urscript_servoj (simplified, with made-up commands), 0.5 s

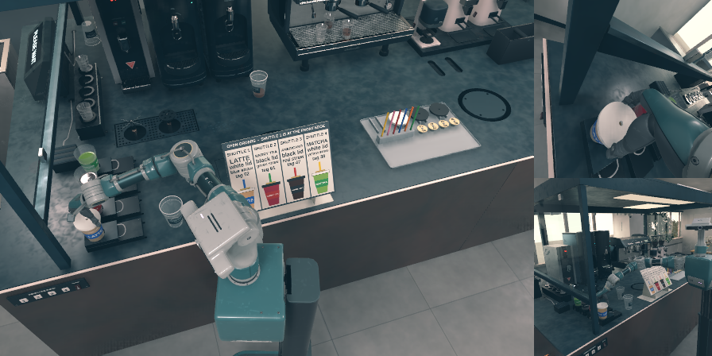R joints 84 58 -97 78 58 -54 60, 654 -391 154, 0 1 -100, 90 -45 0, 86, tips 14 -5 125, 23 96 126, 6 96 125, -10 43 56, -22 42 51. Torso joints 844. Base. Camera -17 483 1438, 1 -64 -77, -100 -1 0
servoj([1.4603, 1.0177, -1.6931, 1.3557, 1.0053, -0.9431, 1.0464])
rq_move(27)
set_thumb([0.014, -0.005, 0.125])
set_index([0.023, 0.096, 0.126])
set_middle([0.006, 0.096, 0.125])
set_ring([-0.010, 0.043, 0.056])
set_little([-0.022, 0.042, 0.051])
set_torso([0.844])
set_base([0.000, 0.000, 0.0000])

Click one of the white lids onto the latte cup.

servoj([1.4765, 1.0310, -1.6823, 1.3780, 1.0157, -0.9760, 1.0312])
rq_move(67)
set_thumb([0.018, 0.050, 0.120])
set_index([0.021, 0.069, 0.126])
set_middle([0.006, 0.072, 0.123])
set_little([-0.021, 0.041, 0.051])
set_torso([0.843])
set_base([0.000, 0.000, 0.0007])
